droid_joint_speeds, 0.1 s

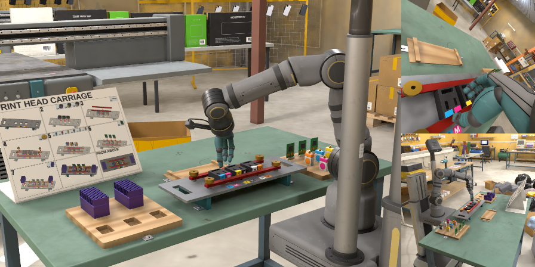R joints -76 6 -24 107 -33 81 118, 344 208 928, 0 0 -100, 55 -84 0, 42, tips 13 12 104, 20 67 105, 5 66 105. Torso joints 429. Base. Camera -778 1049 1390, 80 -54 -26, -56 -83 -1

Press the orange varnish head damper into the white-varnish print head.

[0.00, 0.00, 0.00, 0.00, 0.00, 0.00, 0.00, 0.48, 0.000, 0.000, 0.000, 0.000, 0.000, 0.000, 0.000, 0.000, 0.000, 0.000, 0.000, 0.000, 0.00]
